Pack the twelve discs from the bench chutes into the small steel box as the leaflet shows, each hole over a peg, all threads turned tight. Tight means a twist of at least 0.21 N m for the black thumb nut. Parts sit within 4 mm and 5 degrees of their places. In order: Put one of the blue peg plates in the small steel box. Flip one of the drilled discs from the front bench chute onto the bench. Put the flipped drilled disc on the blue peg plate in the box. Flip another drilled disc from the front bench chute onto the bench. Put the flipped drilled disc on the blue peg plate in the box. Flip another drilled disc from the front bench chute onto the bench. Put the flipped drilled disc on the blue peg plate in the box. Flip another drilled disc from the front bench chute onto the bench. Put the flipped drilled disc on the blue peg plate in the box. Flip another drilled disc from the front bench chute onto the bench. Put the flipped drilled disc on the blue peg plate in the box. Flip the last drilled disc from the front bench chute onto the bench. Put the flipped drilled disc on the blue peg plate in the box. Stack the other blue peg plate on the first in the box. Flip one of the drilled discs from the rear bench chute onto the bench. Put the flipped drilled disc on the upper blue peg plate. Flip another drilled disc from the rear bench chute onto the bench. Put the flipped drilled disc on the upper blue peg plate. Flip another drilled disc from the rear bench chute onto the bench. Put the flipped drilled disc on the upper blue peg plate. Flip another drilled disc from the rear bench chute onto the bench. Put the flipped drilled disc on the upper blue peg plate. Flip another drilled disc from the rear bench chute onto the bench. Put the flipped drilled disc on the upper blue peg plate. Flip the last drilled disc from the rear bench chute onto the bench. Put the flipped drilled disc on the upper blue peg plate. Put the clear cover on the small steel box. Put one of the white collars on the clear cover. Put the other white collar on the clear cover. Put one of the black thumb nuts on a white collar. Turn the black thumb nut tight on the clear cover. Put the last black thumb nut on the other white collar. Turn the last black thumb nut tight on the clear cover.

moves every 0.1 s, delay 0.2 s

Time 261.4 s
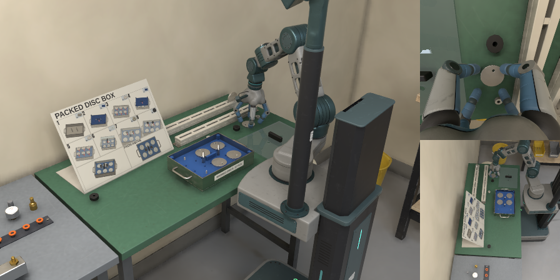C531 R544755709496600504504496600063t500459658i541500658m500541657r459500658e575646656

hold
R500500500
hold
hold
hold
R499501500500508500500t500505500i495500500m500495500r506500500
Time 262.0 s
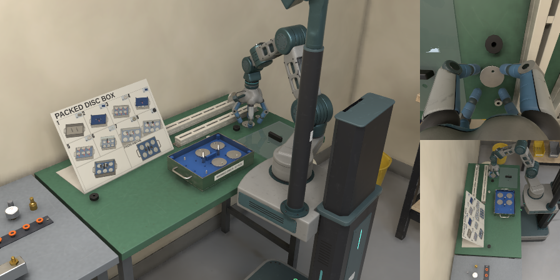C531 R544756709500600500504500600062t500460657i541500658m500541658r459500658e572648658

R498501501500518500500
R497502501500526500500t500501499i498500499m500498499r503500499
R497502501500528500500t500505499i491500498m500491498r509500498
R498504501499522500500t500503500i496500499m500496499r505500499
R499505501500513500500t500507498i490500497m500490497r511500496
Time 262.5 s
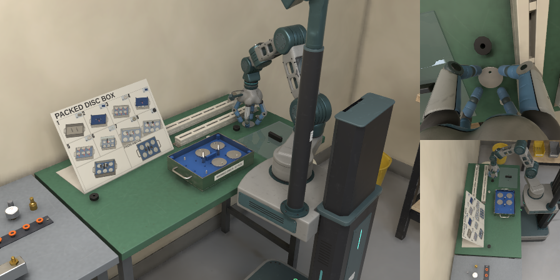C531 R543757709500600500537500593053t500464657i535500657m500536657r465500657e571648659

R499503501500506500500t500498501i503500501m500503501r496500501
R500501500
R500502500t500496502i506500503m500506503r492500503
Ri503500501m500503501r492500503
Rt500505500i496500500m500496500r499500502
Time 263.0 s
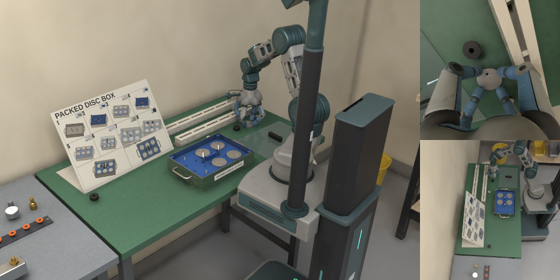C531 R542758710500600500548500587050t500465657i534500657m500534657r470500656e570648660

Ri494500500m500494500r501500502
Rt500503500
Rt500499500i500500499m500500499r503500501
Ri501500500m500501500r504500501
hold
Rr504500500
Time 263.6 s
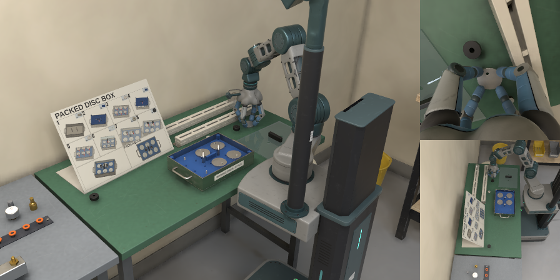C531 R543757710500600500548500587046t500467658i532500657m500532658r471500657e570648660

Rr505500500
Rr505500500
Rr505500500
Rt500504499i495500499m500495499r503500499
Rt500507498i490500497m500491497r507500497
Rt500509497i486500495m500487495r511500495
Rr512500495
hold
